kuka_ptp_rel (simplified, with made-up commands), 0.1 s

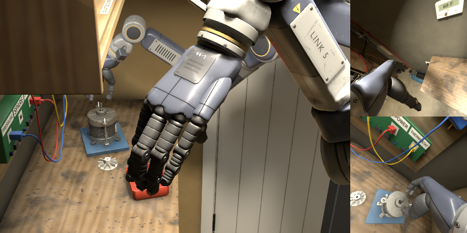R joints 76 48 -38 90 33 -89 2, 442 -558 1020, 0 0 -100, 88 -48 -1, 38, tips 15 21 124, 24 73 126, 7 74 125, -10 40 66, -22 39 59. L joints 23 104 -28 51 33 -109 27, 626 278 1353, 4 -8 -100, -93 -36 -1, 96, tips 15 12 123, 21 -106 124, 4 -106 125, -13 -107 122, -28 -104 102. Torso joints 632. Base. Camera 850 722 1678, -40 -78 -48, -89 46 0

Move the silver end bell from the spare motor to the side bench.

R: PTP_REL {A1 0.06, A2 -0.40, A3 -0.11, A4 0.08, A5 -0.21, A6 0.25, A7 -0.08}
